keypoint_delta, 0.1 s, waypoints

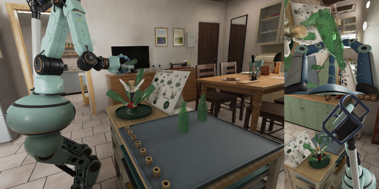R -80 23 833, 70 15 69, 52 -77 -36, 49, tips 0 -28 146, 36 19 147, -24 15 145. Base. Camera 344, -1 23 97, 100 6 0

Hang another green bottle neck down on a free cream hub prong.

R488501514484483513480517520t501508498i480489494m510502498 B500500500
